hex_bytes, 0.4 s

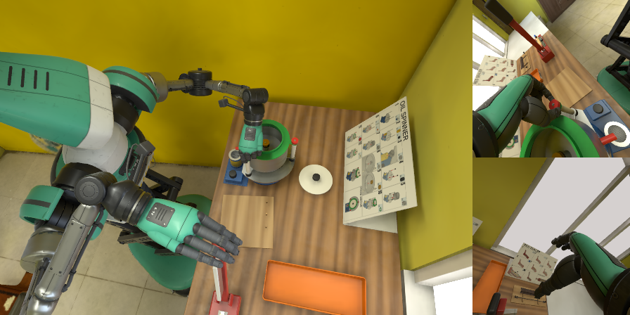R -92 558 148, 46 87 -19, 80 -50 -33, 96, tips 15 -12 123, 21 106 124, 4 106 125, -13 107 122, -28 104 102. L -35 900 521, 0 100 0, 21 0 98, 7, tips 20 -32 124, 15 -63 125, 7 -45 63, -10 -43 56, -22 -42 51. Base. Camera 1129, -7 86 50, 100 8 0

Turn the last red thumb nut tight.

8008008008008008000008008008008008008008008008008008008008008008007FA8027FB800800800DD08308E383A7D8713837800800800800800800800800800800800800
